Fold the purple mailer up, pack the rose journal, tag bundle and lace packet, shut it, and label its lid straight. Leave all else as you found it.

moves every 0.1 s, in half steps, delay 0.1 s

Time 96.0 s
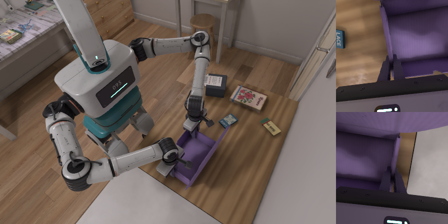C554 R483732331501600499438500421009e415648304 L512732380501600500438500422008e524644451

hold
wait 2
R498528500 L500508500502500502492
R498520500e500502500 L500514500
R498512502 L500520500
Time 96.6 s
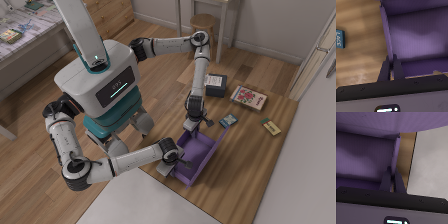C554 R484732331501600499438500421008e415648304 L512732380501600500438500422008e524644451

R498506502 L500526500
R498504502 L500532500
L500536500
L500538500
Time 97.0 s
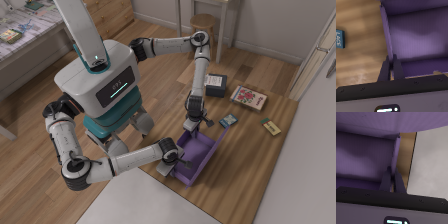C554 R483732331501600499438500422008e415647304 L512732380501600500438500422008e524644451

hold
hold
L500534500
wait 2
L500526500
L500518500
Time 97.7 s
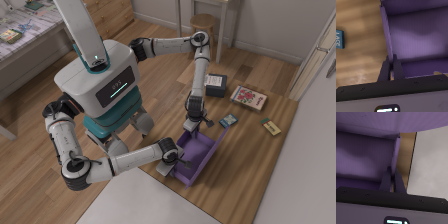C554 R483732331501600499438500422008e415647304 L512733380501600500438500422008e524645451

L500510500
R500504500502500502514 L500504500502500502514
L500502500
hold
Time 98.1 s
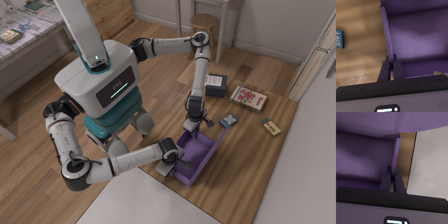C554 R483732331501600499438500422008e415647304 L512733380501600500438500422008e524645451

hold
hold
hold
hold
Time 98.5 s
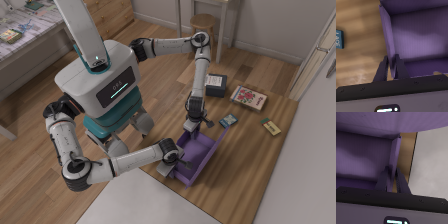C554 R483733331500600500438501422023e415647304 L512733380500600501438501422022e524645451

hold
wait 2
R498500498
hold
hold
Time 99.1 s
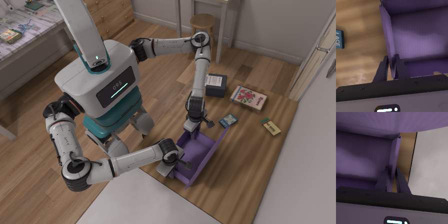C554 R483733331500600500438501422023e415647304 L512733380500600501438501422022e524645451

hold
R500500500500500500477 L502500500
L502498500
hold
L504500499
R500502500 L513498491
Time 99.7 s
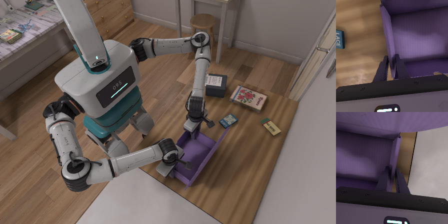C554 R483733331500600501438501422010e415647304 L512733380500600501438501422022e524645451

L523496483
L528496478
L526498479
L516500489
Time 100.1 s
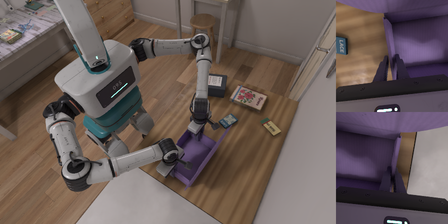C554 R483733331501600500437500422008e415647304 L517732376499600501438501422022e523645448

hold
hold
L500500500500500498477
hold
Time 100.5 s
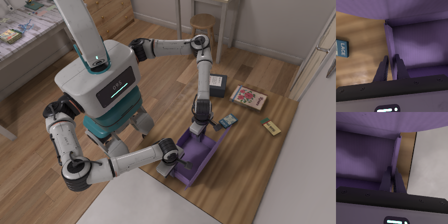C554 R483733331501600500437500422008e415647304 L518732375500600501438501422022e523645447

hold
hold
hold
hold
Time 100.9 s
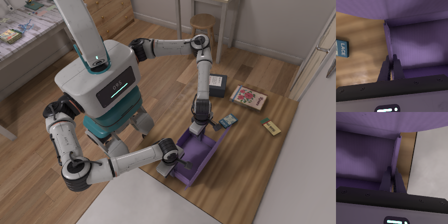C554 R483733331501600500438501422008e415647304 L518732375500600501438501422008e523645447

hold
R495500497497498505500 L505500503504498497500
R493500493493498505500 L507500505507498495500
R493502493493498505500 L507500507
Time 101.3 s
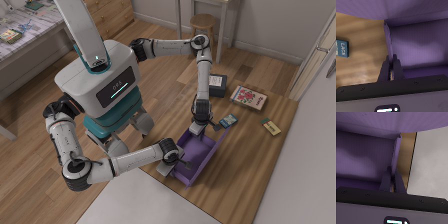C554 R483733331500600500438500422008e415647304 L518732375500600502437501422008e523645447

hold
L507500507
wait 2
R492502491491500508500 L510504508507500495500
R490504490489500508500 L514508509509500492500
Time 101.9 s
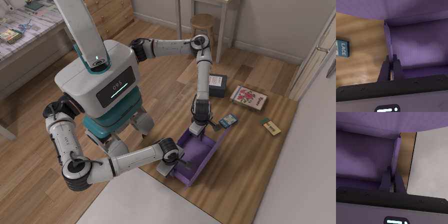C554 R483733331500600499437499422009e416647305 L518732375501600502437502422008e523645446

L513514512e495492485
R490502490491498508500 L511518512
L511524512
L511530512
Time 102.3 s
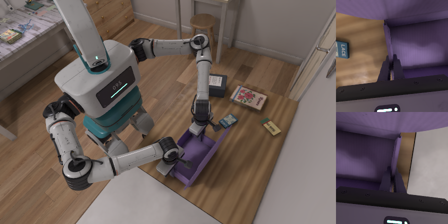C554 R483733331500600498437498423009e416647305 L519732375501600501437502423008e523645446

L511532512
hold
hold
L513522512
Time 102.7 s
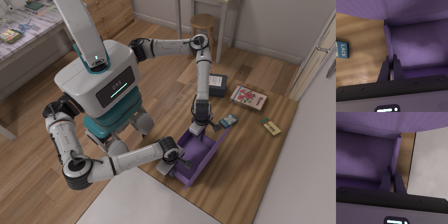C554 R483733331500600498437498423009e416647305 L519732375501600501437502423009e523645446

L512512510509500494500
R495502495499500504500 L509508504506500499500
R498500500504500499500 L504504501500500502500
L502504502
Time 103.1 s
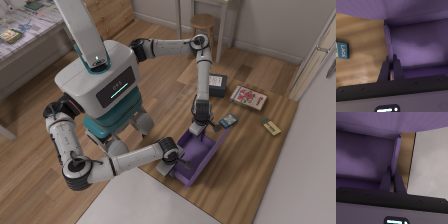C554 R483733331500600499436499423009e415647305 L519732375501600501436501423008e523645446

hold
hold
R495500497502498502510
R495500495500496502524 L502504502504498497500
R492492489497484505500
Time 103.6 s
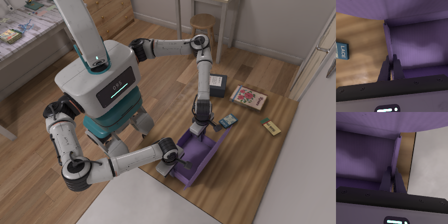C554 R483733331501600500436500423008e415647304 L519732374500600501436500423008e523645446

R491484485491470508535
R498480488489466506500
R502482489487466507509
R504482489487466507500
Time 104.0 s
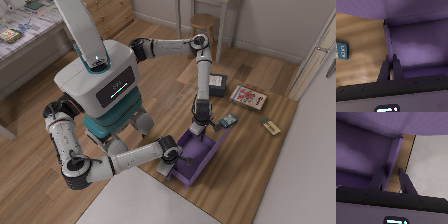C554 R482730329497600494450494413044e416646305 L519732374501600501436501423008e523645446

R506484491487466505506
R507484493485468505500
R507482493483468505500
R506482497480470504500
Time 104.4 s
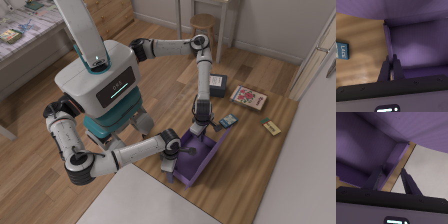C554 R483727327496598483474482405058e419643308 L519732374501600501436501423008e523645446

R506484499478470502504e516474519
R508484500478470502500e516474521
R508484500478472500500e514478520
R506486501478472500500
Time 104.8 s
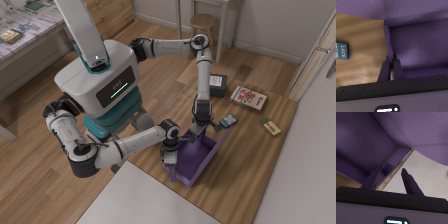C554 R485723327500594467497467406062e423638312 L519732374501600501436501423008e523645446

R507486503477472498500
R505488505479472498500
R505490505483470497500
R505494505487468498500
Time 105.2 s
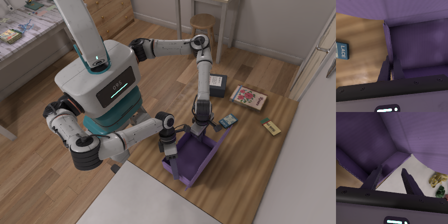C554 R486720328512587451519450415062e425633316 L519732374501600501436501423008e523645446

R505498505489466498500
R503500506494466499500
R503502504498466500500
R501504504500464500500
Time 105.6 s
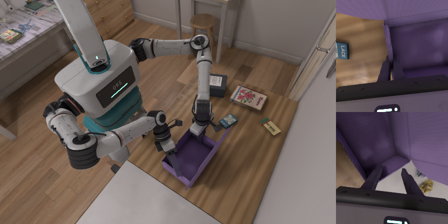C554 R488719329525583450536444425062e423631315 L519732374501600501436501423008e523645446

R501506504500466500500
R498510500498478502500
R497514496500488502500
hold
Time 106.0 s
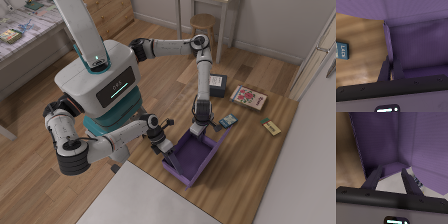C554 R488719330536582457552443436062e418630311 L519732374501600501437501423008e523645446

R495508495
hold
hold
R497510496
R497514496501500504500
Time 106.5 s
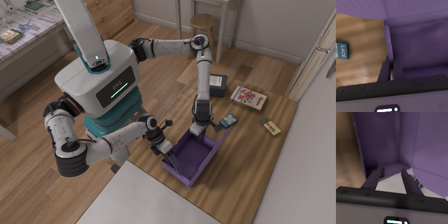C554 R488720330538583458554444437062e417631310 L519732374501600501437501423008e523645446

R497516496
R497514496503500504500 L501502504504500499510
R497512496 L501502504502500500506
L500500502
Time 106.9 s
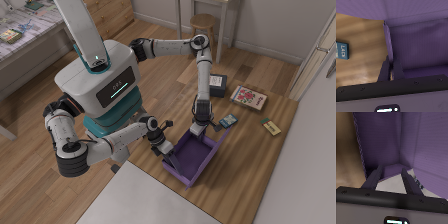C554 R489721331537583459555445437062e417632310 L519732374500600501437501423008e523645446

L502500502502500502500
R497512496501502504497 L502500502
R497516496503502506500 L500500500500500500500
R497522496507502505500
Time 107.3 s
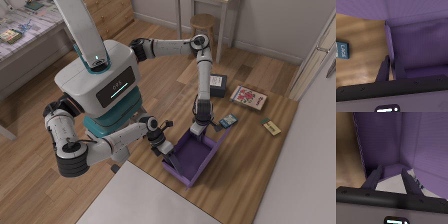C554 R489721330537583459555445438062e417632310 L519732375500600501437501423014e523645446

R497526496509500506500
R498532498510500508497
R497538496510502510500
R497542496511502512500
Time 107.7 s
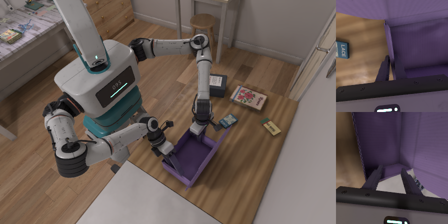C554 R489721330537584460555445437059e417632309 L519732375500600500437500422014e523645447

R495544497
hold
hold
R495544497512500510500
